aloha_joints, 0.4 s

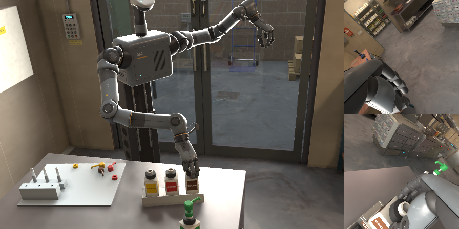R joints 37 30 -43 80 15 -70 63, 683 -183 1020, -1 1 -100, 95 -30 -1, 50, tips 16 13 124, 26 79 125, 6 80 125, -13 40 61. L joints -25 81 54 118 74 -91 37, 426 538 1379, 0 0 -100, -90 -44 0, 5, tips 17 -36 124, 24 -57 125, 6 -57 125, -13 -40 67. Torso joints 855. Base. Camera 1710 -928 1906, -76 49 -43, 57 82 -7
[-0.441, 1.409, 0.945, 2.064, 1.292, -1.587, 0.640, 0.05, 0.017, -0.036, 0.124, 0.024, -0.057, 0.125, 0.006, -0.057, 0.125, -0.013, -0.040, 0.067, 0.640, 0.530, -0.750, 1.398, 0.258, -1.226, 1.100, 0.52, 0.016, 0.013, 0.124, 0.026, 0.079, 0.125, 0.006, 0.080, 0.125, -0.013, 0.040, 0.061, 0.855, 0.000, 0.000, 0.000]

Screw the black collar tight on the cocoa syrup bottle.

[-0.442, 1.407, 0.944, 2.064, 1.290, -1.585, 0.639, 0.05, 0.017, -0.036, 0.124, 0.024, -0.057, 0.125, 0.006, -0.058, 0.125, -0.013, -0.041, 0.067, 0.677, 0.716, -0.785, 1.434, 0.800, -0.891, 0.309, 0.51, 0.017, 0.014, 0.123, 0.027, 0.080, 0.125, 0.006, 0.080, 0.125, -0.013, 0.040, 0.066, 0.856, 0.000, 0.000, 0.000]
